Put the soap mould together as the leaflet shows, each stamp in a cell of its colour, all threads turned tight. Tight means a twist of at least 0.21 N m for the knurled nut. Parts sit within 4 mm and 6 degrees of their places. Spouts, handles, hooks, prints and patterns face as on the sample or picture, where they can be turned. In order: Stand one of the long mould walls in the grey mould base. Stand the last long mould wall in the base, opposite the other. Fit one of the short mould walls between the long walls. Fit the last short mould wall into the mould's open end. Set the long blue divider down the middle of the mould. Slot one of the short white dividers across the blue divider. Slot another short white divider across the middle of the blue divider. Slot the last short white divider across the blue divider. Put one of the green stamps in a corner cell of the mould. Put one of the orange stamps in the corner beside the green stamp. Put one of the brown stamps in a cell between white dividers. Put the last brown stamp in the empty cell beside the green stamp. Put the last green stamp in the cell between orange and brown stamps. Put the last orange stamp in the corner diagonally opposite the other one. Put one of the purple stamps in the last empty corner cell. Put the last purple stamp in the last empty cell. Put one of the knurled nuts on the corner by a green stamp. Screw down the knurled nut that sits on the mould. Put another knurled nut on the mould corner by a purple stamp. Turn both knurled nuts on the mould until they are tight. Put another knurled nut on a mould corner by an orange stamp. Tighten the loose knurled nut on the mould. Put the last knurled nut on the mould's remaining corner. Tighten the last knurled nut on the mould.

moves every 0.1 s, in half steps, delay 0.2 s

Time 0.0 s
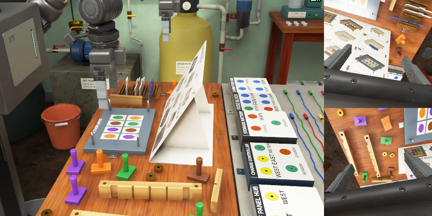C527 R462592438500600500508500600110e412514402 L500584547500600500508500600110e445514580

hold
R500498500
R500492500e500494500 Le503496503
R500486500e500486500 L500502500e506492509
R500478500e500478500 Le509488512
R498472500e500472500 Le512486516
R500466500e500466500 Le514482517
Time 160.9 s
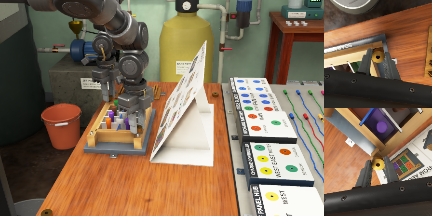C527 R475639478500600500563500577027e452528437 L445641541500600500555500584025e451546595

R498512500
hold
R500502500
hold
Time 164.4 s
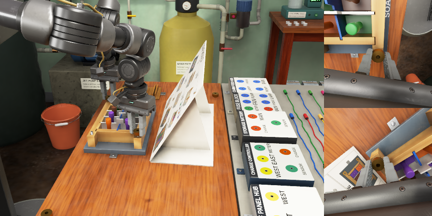C527 R475642477499600498419500559025e449548430 L445642541500600500409500542025e453533588

R502500500500622500500 L500500498500620500500
R504500499500614498500 L500500498500612500500
R504500499500576498500 L500500498500574500500
R504500499500534498500 L500500498500532500500
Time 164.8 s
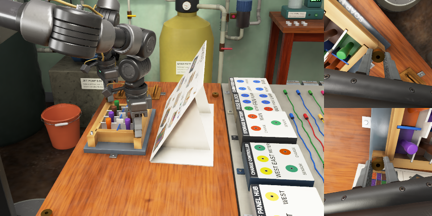C527 R475642478498600499488500599025e449549430 L445642541500600500467500594025e453531586

hold
hold
R503500497500498500512 L500500498500500500512
R503498497500492500500 L500498498500492500500
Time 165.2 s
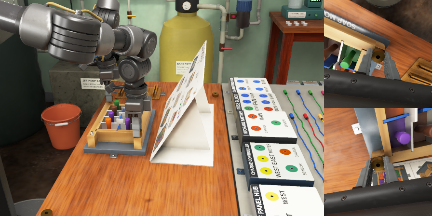C527 R475642478498600500512501599025e448551429 L445642541500600500490500599025e453529585

R503498497500456498500e504484501 L500498498500456500500
R504498499500414498500 L500500500500414500500
R500500500500388500500 L500500502500388500500
R500500502500382500500 L500500502500382500500
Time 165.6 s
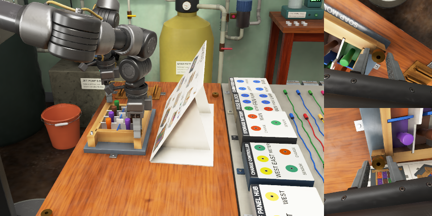C527 R475641477499600500495500600037e448550429 L445641541500600500473500596037e453530585

R498500500500382500500e508472508 L500500502500382500500
R498500500500384500500 L500500500500384500500
R500498500500386500500 L500500500500384500500
R500498500500384500500 L500500500500384500500
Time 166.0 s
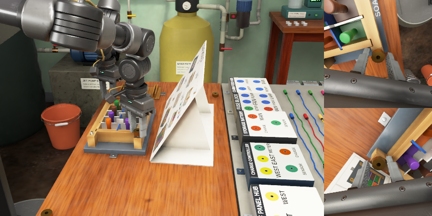C527 R475642477499600499426500567037e450546431 L445642541500600500413500549037e453535589

R500500500500384500500e507470511 L498500500500384500500e497520513
R500500500500382500500 L500500500500384500500
R500500500500384498500 L500500500500384500500
R500500500500384498500 L500500500500384500500
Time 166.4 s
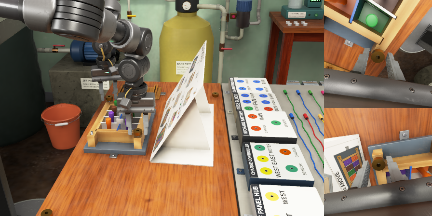C527 R475642477500600499400500495037e451540432 L445642541500600500404500473037e453539592

R500500500500386500500e505472513 L500500500500384500500e497516507
R500498500498384500500 L500500500500384500500
R500498500498382500500e501486506 L500500500500384500500
R500498502500384500500 L498500500500384500500
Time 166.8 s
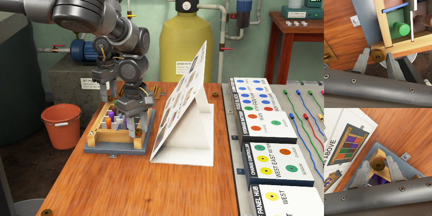C527 R475642477501600499433500426037e452535434 L445642541500600500451500413037e452543594

R500500500500384500500e499500496 L500500500502384500500e498510500
R500500500500384500500 L500500500500384500500e501496496
R500500500500384500500e499502496 L500500498500384500500
R500500500500384500500e498508492 L498500500500382500500
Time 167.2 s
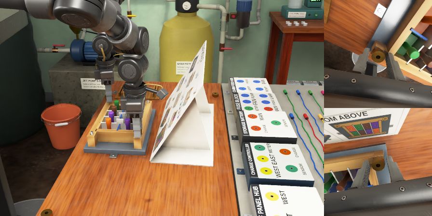C527 R475641478502600500505500400037e452532436 L445642541500600500526500404037e451547596

R498500500500384500500 L498500500500382502500e500502498
R498500500500382500500e500498500 L500500500500382500500
R500498500500382500500e500498502 L502498500500384500500e502494498
R500500500500384500500e499508496 L498500500500384500500e502494498
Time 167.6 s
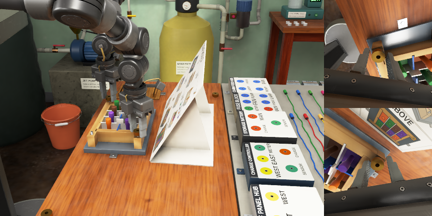C527 R475642477501600501574500433037e452533435 L445642541500600500587500451037e451547596

R500500500500384500500 L502498500500384500500
R498500500500384500500e500500502 L500500500500384500500e498508502
R500500500500382500500 L498502500500384500500e500500502
R500500500500392500500 L500500500500392500500e502494498
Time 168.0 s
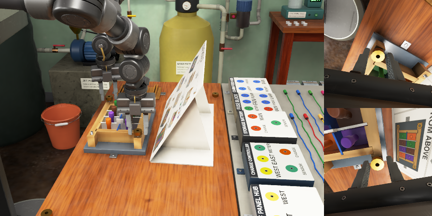C527 R475642477500600501600500505037e452533435 L445642541500600500596500527037e451546595

R500498500500428500500 L500498500500426500500
R498500500500468500500
hold
R500500500500500500463 L500500500500500500463
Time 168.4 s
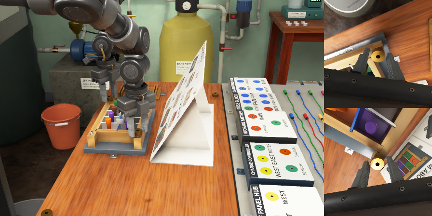C527 R475641478499600501579500561037e453530437 L445642541500600500563500578037e451547595

hold
hold
hold
hold
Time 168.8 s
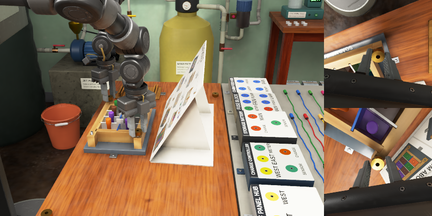C527 R475642478499600501578500562027e453530438 L445642541500600500563500578026e451547595

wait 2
L500502500
hold
R500502500
R500502500500508500500 L500502500500508500500
R500502500500544500500 L500502500500544500500
R500502500500584500500 L500502500500584500500e504482491
R502502502500608500500 L500502500500610500500
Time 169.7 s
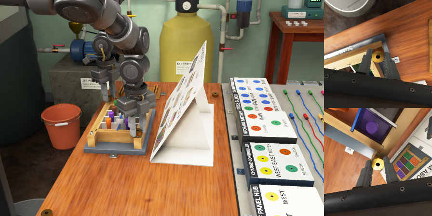C527 R475642477499600501581500559025e453530437 L445642541500600500566500575025e451547595

R502502502500616500500 L500502500500616500500
R502502502500616500500 L500502500500616500500e504480491
R502502502500618500500 L500502500500616500500
R502502502500618500500 L500502500500618500500e505472485
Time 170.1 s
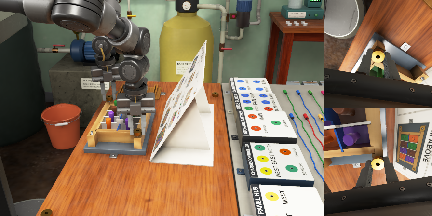C527 R475642477500600501600501492025e452535434 L445642541500600500599500514025e452543594

R502502502500618500500 L500502500500618500500
R504502499500618500500 L500502500500618500500
R504502499500618500500 L500502500500618500500
R504502499500618498500 L500502500500616500500e502478483
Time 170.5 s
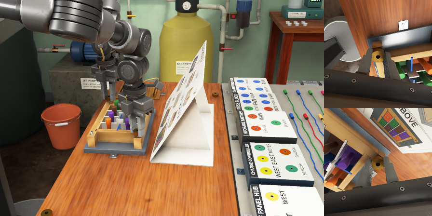C527 R475642478501600501565500424025e450540431 L445642541500600500580500439025e453538591

R504502499500618498500 L500502500500616500500
R504502499500618500500 L500502500500616500500e501492494
R504502499500616500500 L500502500500616500500
R504500499500618498500e498510500 L500502500500616500500e500500498
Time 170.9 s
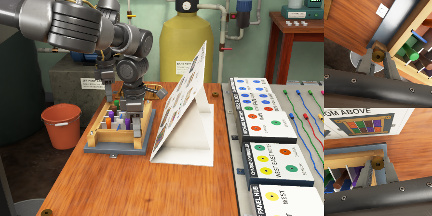C527 R475642478501600500492500400025e449546429 L445642541500600500513500401025e453534589

R503500497500618498500e500502502 L500502500500616500500e498506502
R503500497500616500500e503494505 L500502500500616500500
R503500497500618500500e501498504 L500502498500616500500e502506502
R503500497500618500500e503492505 L500502498500616500500
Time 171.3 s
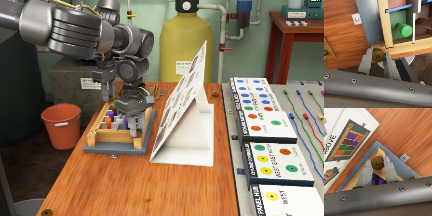C527 R475642478501600499424500435025e449549429 L445642541500600500440500420025e453534589

R503500497500618500500 L500502498500616500500e500500502
R503500497500616500500e500496502 L500502498500616500500e502502500
R502500498500616500500e500498500 L500502498500616500500e499506504
R502500498500616500500e503494503 L500502498500616500500
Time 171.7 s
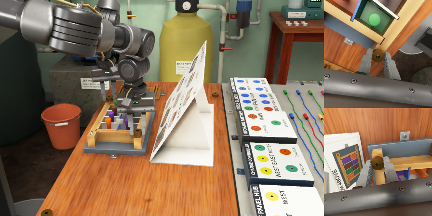C527 R475642478500600499400500509025e449548430 L445642541500600500401500487025e453533588

R502500498500618500500e500498498 L500500498500618500500e500504502
R502500498500618500500e500502500 L500500498500616500500
R502500498500618500500e500500498 L500500498498614500500
R500500498500618500500 L500500498498618500500
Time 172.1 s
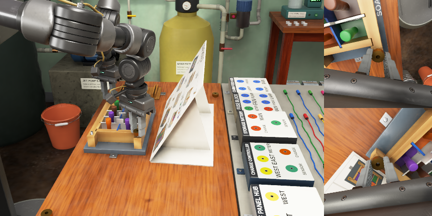C527 R475642478499600499435500576025e449548430 L445642541500600500420500561025e453533588

R500500498500610500500 L500500498500610500500
R500500498500574500500 L500500498500574500500
hold
hold
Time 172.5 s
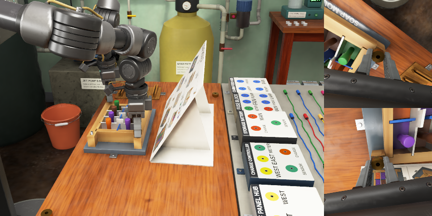C527 R475642478498600500505500600025e448550430 L445642541500600500483500599025e453531586

R500500498500500500500
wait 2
R500500498500500500512 L500500498498500500512
hold
R500498498
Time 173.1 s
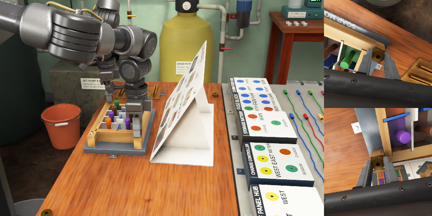C527 R475642478498600500511500599025e448551429 L445642541500600500489500599025e453530585

hold
R500498500500494500500 L500498502500492500500
R500500502500456500500e505484505 L500498502500456500500
R500500502500416500500 L498500502500416500500
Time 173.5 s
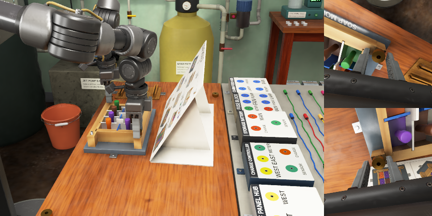C527 R475642477498600500511500599037e448551429 L445642541500600499489501599037e453530586

R500500502500390500500 L498502500500392500500
R500500500500386500500 L500500500500386500500
R500500500500384500500e506472507 L502498500500384500500
R500498500500382500500 L500500500500382500500
